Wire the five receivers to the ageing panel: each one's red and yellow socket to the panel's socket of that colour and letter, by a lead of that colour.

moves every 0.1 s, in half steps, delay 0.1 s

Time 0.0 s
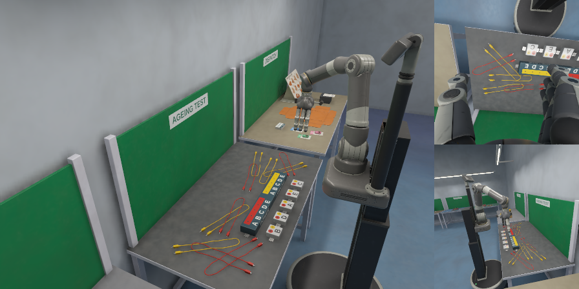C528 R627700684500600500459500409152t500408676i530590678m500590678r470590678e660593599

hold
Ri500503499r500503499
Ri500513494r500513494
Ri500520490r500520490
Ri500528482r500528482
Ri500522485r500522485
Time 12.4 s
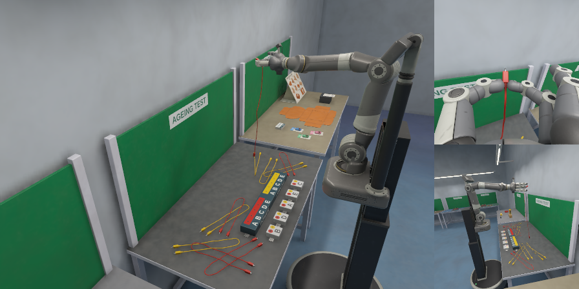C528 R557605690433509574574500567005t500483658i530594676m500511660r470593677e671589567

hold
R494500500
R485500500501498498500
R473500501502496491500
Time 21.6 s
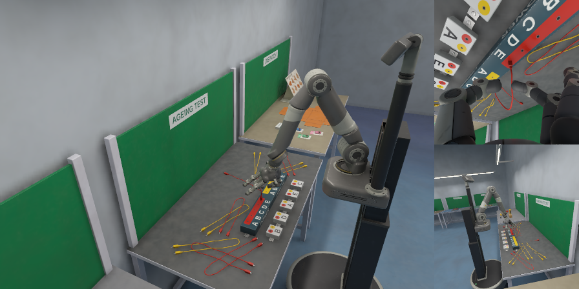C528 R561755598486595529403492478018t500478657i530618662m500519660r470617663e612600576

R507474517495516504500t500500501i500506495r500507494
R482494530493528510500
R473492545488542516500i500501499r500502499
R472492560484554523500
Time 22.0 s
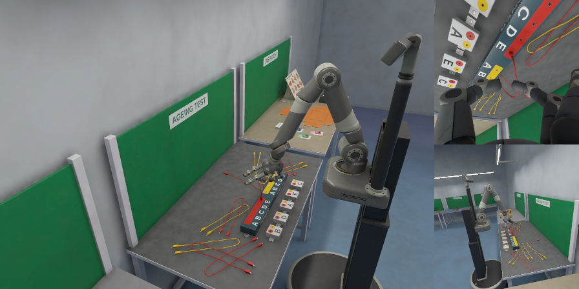C528 R559751605485595526401484499018t500478658i530624657m500519660r470624657e617598579

R466496570481560528500
R461498574480560531500
R459498576478560531500
R463500575478558531500
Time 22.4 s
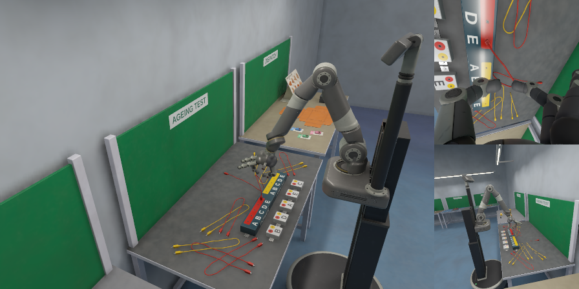C528 R551750620474594521417468546018t500478658i530625657m500519660r470625657e615600588

R463500575480556531500
R461502574480552533500
R460502572482550532500
R463500573482548532500
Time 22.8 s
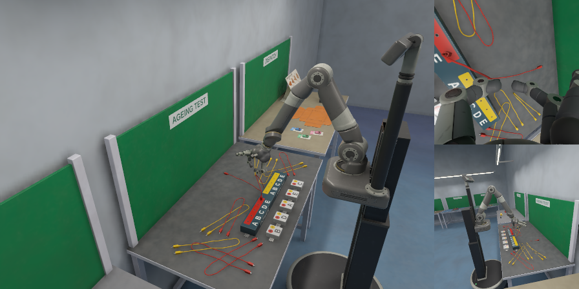C528 R542750636461590520452462579018t500478658i530625657m500519660r470625657e614603599

R462500571484548532500
R462502571484546530500
R462502571485544529500
R462502571488542531500e474526524
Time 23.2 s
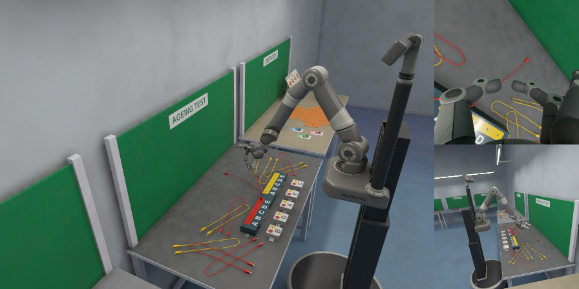C528 R533751653450583525492467594018t500478658i530625657m500519660r470625657e612609609

R462504569490542530500e468530518
R459516568492540529500
R462532569495540526500
R462554565497538526500
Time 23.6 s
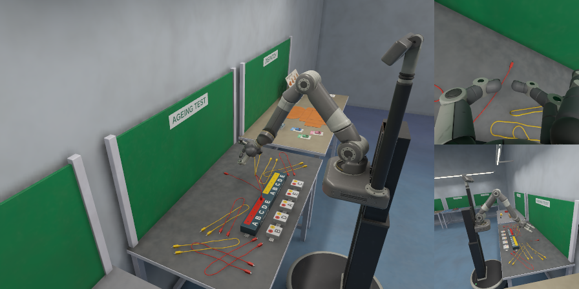C528 R525754669443574536529477593018t500478658i530625657m500519660r470625657e603617614

R465574558498534523500
R472592546499526519500
R481600535502520514500
R490592517503512510500
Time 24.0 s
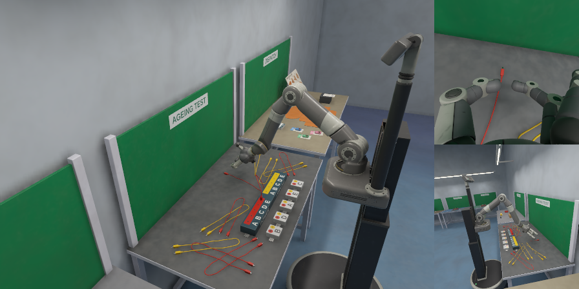C528 R518772680441566547551484585018t500478658i530625657m500519660r470625657e590637622

R495576504502504506500
R498554499e474548505
R499534498e480530497
R499516496e494512502
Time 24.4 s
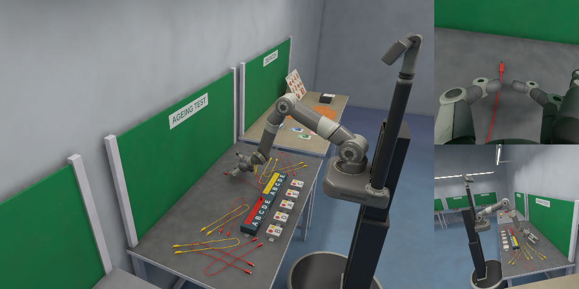C528 R518785681441564549553485584018t500478658i530625657m500519660r470625657e585648624

Re501502502
hold
hold
hold
